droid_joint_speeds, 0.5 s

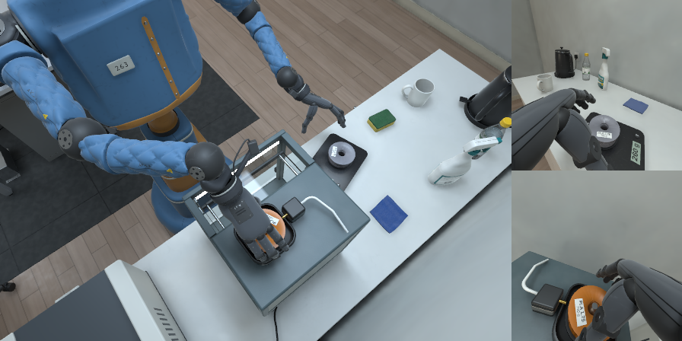R joints 78 -1 -56 47 35 -70 55, 706 -6 1235, 7 25 -97, 98 -17 2, 96, tips 17 -15 121, 29 108 123, 6 109 124, -18 109 120. L joints -8 38 -10 99 -10 -41 110, 481 426 959, 59 -28 -75, -50 -87 -7, 96, tips 17 22 117, 30 -116 118, 6 -117 119, -19 -116 116. Torso joints 566. Camera 873 -130 1924, -38 24 -89, 60 80 -4

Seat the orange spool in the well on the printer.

[-0.22, 0.48, 0.18, 1.04, 0.12, -0.21, 0.37, 0.00, 0.000, 0.000, 0.000, 0.000, 0.000, 0.000, 0.000, 0.000, 0.000, 0.000, 0.000, 0.000, 0.00, 0.00, 0.00, 0.00, 0.00, 0.00, 0.00, 0.00, 0.000, 0.000, 0.000, 0.000, 0.000, 0.000, 0.000, 0.000, 0.000, 0.000, 0.000, 0.000, -0.001]
